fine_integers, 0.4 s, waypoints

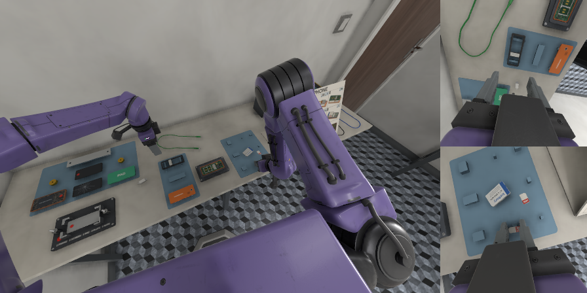R 415 -323 870, 57 0 -82, -1 -100 0, 26. L 550 133 1023, 0 -1 -100, -99 -12 0, 62. Base. Head -17 54. Camera 120 -21 1531, 56 -17 -81, -29 -96 0
41486,-32318,86983,29989,-123,9308,2568,55043,13287,102322,23524,-20759,55,6247,0,0,0,-2992,9498

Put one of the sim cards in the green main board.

41184,-32253,87232,30290,-62,8352,2268,55038,13275,102333,23525,-20760,53,6247,23,0,-1,-2996,9497
